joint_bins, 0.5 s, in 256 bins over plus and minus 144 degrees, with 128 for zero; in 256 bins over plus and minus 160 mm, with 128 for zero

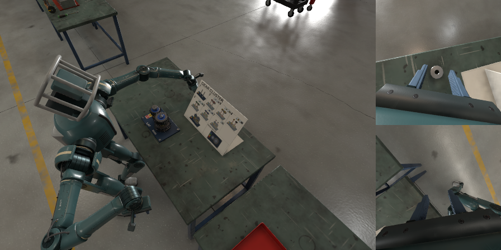R joints 137 88 -117 116 -80 107 106, 335 -418 244, 0 0 -100, -98 -22 0, 47. L joints 81 46 -97 41 -86 47 4, 664 506 54, 49 8 -87, 15 -99 -1, 53. Torso joints 329. Base. Camera 537 -678 1213, 1 60 -80, 100 -3 -1

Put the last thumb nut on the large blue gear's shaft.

128 128 128 128 128 128 128 109 123 123 135 115 137 129 105 122 128 128 128 128
